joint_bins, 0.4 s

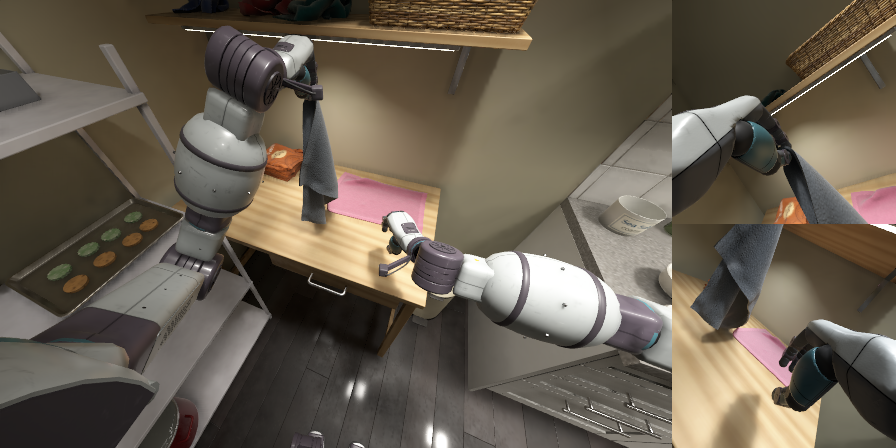R joints 70 50 -85 130 0 -65 79, 608 -55 965, 40 12 -91, 88 24 41, 40, tips 21 28 153, 30 88 154, 6 88 154. L joints 56 25 -14 128 10 -86 26, 731 206 1318, 65 2 -76, -76 -1 -65, 0, tips 21 -51 152, 29 -70 155, 6 -65 152. Torso joints 531. Base. Head 12 48. Camera 152 16 1506, 65 14 -74, 21 -98 0

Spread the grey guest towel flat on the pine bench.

128 128 128 128 128 128 128 86 128 128 128 128 128 128 128 128 128 137 124 125 128 127 125 127 1 128 128 128 128 128 128 128 128 128 128 128 128 128 128 128
